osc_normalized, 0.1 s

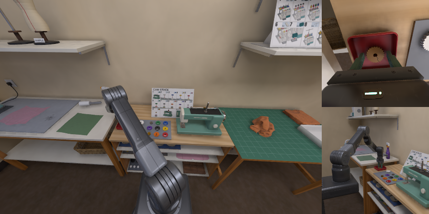R 599 399 24, 0 0 -100, 1 -100 0, 66. Base. Camera -81 8 776, 79 5 -62, 7 -100 0

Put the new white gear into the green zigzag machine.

[0.000, 0.004, 0.029, 0.000, 0.000, 0.000, -0.20, 0.000, 0.000, 0.000]
